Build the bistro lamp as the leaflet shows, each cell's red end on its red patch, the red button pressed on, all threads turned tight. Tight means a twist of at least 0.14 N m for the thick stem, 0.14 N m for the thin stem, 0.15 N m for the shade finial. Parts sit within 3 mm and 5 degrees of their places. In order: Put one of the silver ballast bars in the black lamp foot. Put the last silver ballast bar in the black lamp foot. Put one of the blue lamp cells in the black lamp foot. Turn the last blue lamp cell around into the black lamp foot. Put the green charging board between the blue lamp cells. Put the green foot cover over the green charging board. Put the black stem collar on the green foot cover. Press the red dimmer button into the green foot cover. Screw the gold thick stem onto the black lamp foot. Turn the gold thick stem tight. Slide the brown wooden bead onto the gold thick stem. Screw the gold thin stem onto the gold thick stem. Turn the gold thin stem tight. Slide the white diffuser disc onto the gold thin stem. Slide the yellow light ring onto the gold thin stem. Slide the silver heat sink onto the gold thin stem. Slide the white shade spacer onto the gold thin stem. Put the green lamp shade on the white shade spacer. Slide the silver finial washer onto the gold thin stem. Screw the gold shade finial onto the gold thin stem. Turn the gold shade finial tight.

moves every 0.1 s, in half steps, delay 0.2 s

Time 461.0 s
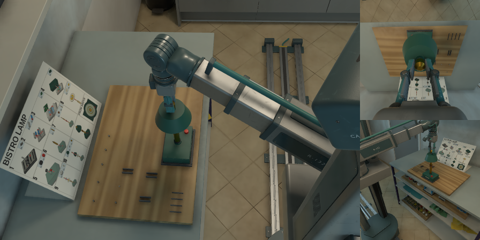C558 R475723403500600500484500401027e496673392

hold
hold
hold
hold
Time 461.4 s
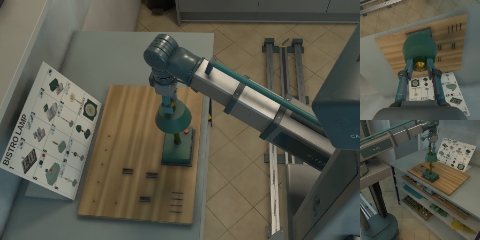C558 R475723403500600500470500405033e496673392

hold
R500500500500454500500
R500500500500408500500
R500500500500370500500
R500500500500354500500
R500500500500350500500
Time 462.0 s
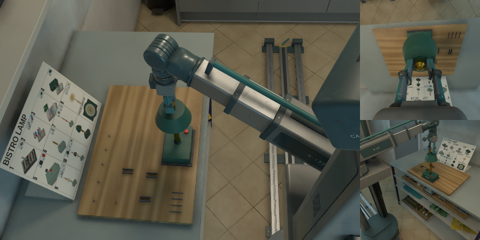C558 R475723403500600500497500400033e496673392

R500500500500348500500
R500500500500348500500
R500500500500348500500
R500500500500348500500
